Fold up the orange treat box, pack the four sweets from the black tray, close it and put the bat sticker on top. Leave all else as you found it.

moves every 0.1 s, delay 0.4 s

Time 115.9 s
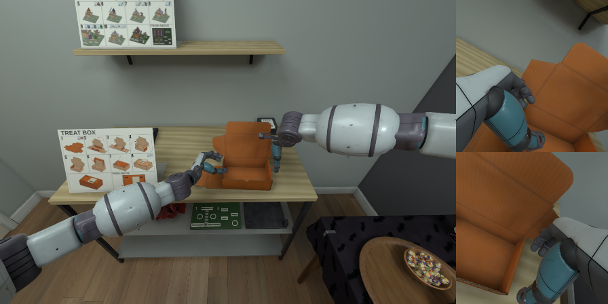C540 R556637400503599485510514598080t522509653i529610654m506609654e636544313 L492645405581546536536509407061t521482653i530402655m506401654e373611286

R502500501500468503500t500498500i500498500m500499500 L485493502490497512500
R501505504502469503500 L487495501490498512500
R500508506504469504500 L489497501490499512500
R498509508505469504500 L489498502490499511500
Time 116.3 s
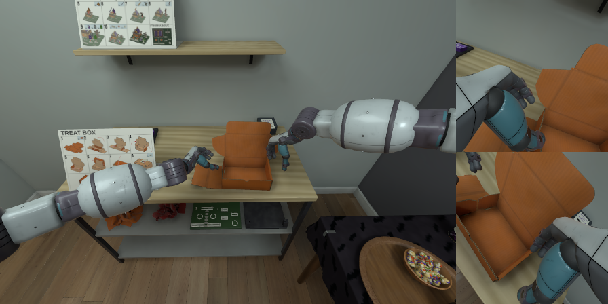C540 R558635400509599486457517589076t522511653i530608655m506607654e641540308 L482641406568566533542502409060t521482653i530402655m506401654e366593293

R498510509506469505500 L490500503489499511500
R498510509506469505500 L490501502489499511500e508480518
R499514508506471504500 L489501502488500512500
R499520507506474504500 L487501503486500514500
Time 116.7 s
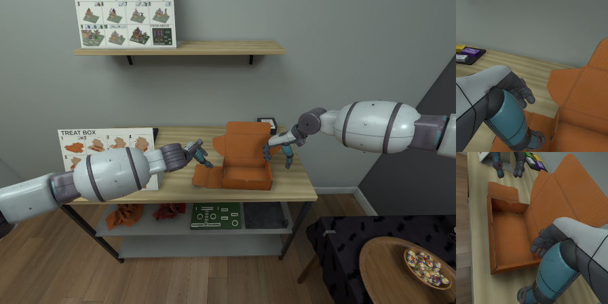C540 R558637402510599495420511560076t522510653i530606655m506607654e641545308 L476640406554581524545497411060t521482653i530402655m506401654e365583300

R499529505504481503500 L487502503484499515500
R500536503502491501500 L487503503484498515500
R500539501e489517505 L487503503484496513500
R500539500e490515504 L486505503484493509500
